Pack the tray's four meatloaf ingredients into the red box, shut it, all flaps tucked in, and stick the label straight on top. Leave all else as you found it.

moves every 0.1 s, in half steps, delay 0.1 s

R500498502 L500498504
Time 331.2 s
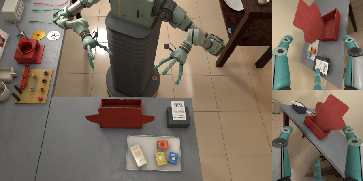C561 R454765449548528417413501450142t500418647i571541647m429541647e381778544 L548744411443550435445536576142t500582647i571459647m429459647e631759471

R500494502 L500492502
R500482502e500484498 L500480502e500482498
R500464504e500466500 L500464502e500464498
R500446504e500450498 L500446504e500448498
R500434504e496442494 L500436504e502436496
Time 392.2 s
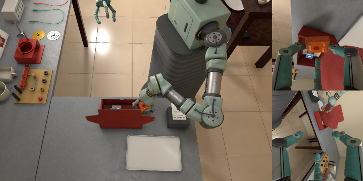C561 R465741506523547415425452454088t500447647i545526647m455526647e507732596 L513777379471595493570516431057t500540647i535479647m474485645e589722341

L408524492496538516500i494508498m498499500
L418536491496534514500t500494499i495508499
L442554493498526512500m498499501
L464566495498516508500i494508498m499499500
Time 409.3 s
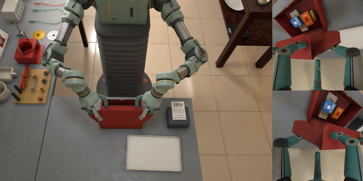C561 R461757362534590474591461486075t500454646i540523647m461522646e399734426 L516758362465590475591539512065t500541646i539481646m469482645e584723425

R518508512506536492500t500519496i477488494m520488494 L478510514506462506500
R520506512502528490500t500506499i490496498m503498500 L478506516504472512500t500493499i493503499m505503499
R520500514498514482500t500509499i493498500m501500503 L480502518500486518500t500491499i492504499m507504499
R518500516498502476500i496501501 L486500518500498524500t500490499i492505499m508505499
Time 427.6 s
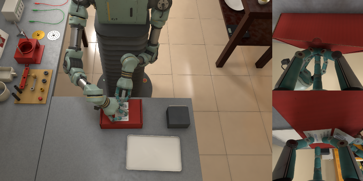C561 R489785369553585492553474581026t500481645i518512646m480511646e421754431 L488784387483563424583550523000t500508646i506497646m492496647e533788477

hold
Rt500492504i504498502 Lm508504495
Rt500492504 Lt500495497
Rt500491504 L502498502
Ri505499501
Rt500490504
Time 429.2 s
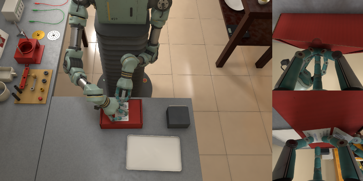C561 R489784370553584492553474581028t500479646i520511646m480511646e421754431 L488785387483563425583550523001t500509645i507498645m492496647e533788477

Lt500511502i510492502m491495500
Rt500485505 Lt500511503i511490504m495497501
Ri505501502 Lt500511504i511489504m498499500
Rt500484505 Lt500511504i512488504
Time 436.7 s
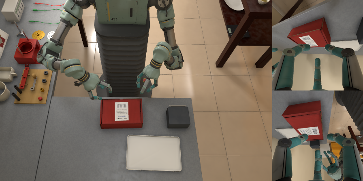C561 R466762392553584491553475581060t500462647i533519647m468519646e388745438 L518763398464581453590543505047t500532647i527484647m473484647e569773453

R575544459486500500500e584550487
R575544459486500500500e588550492
R575544459486500500500
R569546463486502500500
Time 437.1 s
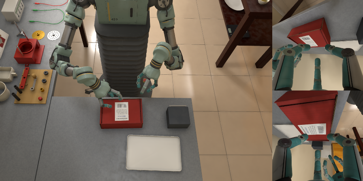C561 R479770384553583485552481583060t500462647i533519647m468519646e402753436 L518763398464581453590543505047t500532647i527484647m473484647e569773453

R558548475
R544550487494502500500
R526544496496500500500
R512538502
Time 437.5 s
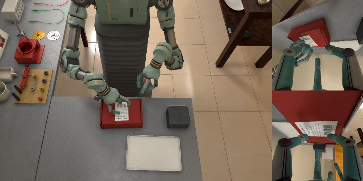C561 R490780379553583481553486584060t500462647i533519647m468519646e414760437 L518763398464581453590543505047t500532647i527484647m473484647e569773453

R502526502
R500516502
R500512502
Ri506500502
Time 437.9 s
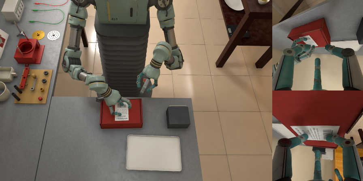C561 R491784379553582480553486584056t500462647i527519645m468519646e416763439 L518763399464581453590543505047t500532647i527484647m473484647e569773453

Ri509500503
Ri511500503
R500506502i512500504
Ri514500504
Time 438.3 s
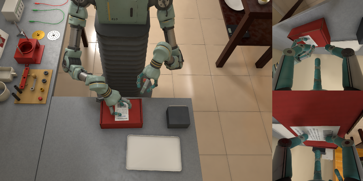C561 R491784379553582480553486584055t500462647i526518644m468519646e416763439 L518763398464581453590543505047t500532647i527484647m473484647e568773453

Ri515501504
R500504502i516501504
R500498502i518501504
R498488504i519501503
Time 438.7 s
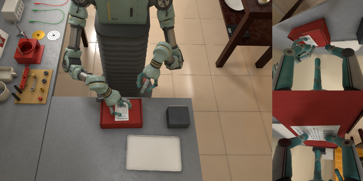C561 R491784379553582480553486584056t500462647i527518646m468519646e416763439 L518763399464581453590543505047t500532647i527484647m473484647e568773453

R490472508i519501503e494490492
R478454516502500500500i517502502e480480488
R456440525506500500500e458470487
R435432537510500500500i495501499
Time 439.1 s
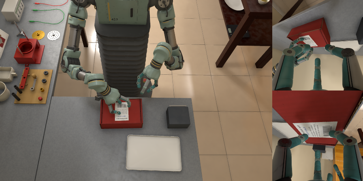C561 R489779380553583481553485584066t500462647i544519649m468519646e415761438 L518763398464581453590543505047t500532647i527484647m473484647e569773453

R419434545512500500500i489500498
R411436550514500500500i488499498
R411440550516500500500
R417444547514498500500
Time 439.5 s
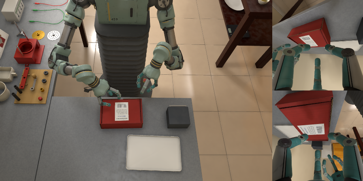C561 R474767388553584487553480582061t500462647i535519647m468519646e400753437 L518763398464581453590543505047t500532647i527484647m473484647e569773453

R435456537512498500500
R456468527i499500500e462474509
R478482516506500500500
hold
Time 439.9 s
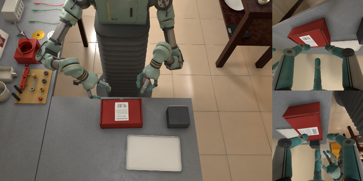C561 R463760394553585492553475581060t500462647i533519647m468519646e387745439 L518763398464581453590543505047t500532647i527484647m473484647e569773453

hold
R500498502
hold
hold
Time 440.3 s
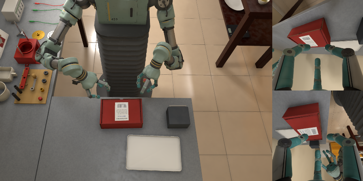C561 R462760394553585493553473580059t500462647i533519647m468519646e386744439 L518763398464581453590543505047t500532647i527484647m473484647e569773453

hold
hold
hold
hold
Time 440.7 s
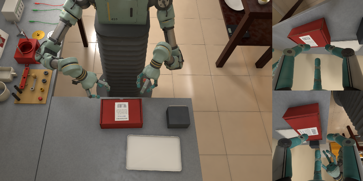C561 R462760394553585493553473580059t500462647i533519647m468519646e386744439 L518763398464581453590543505047t500532647i527484647m473484647e569773453

hold
hold
hold
hold
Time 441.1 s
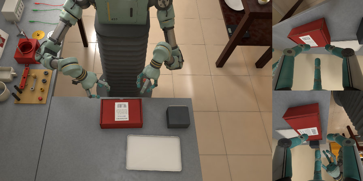C561 R462760394553585493553473580059t500462647i533519647m468519646e386744439 L518763398464581453590543505047t500532647i527484647m473484647e569773453

done
